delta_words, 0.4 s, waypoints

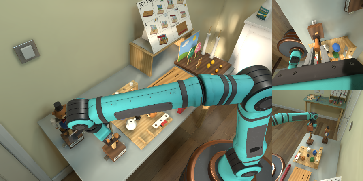R -120 698 412, 24 94 24, -70 0 71, 21. Camera 875, 0 73 69, 100 0 0

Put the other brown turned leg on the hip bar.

R down 46 close 21
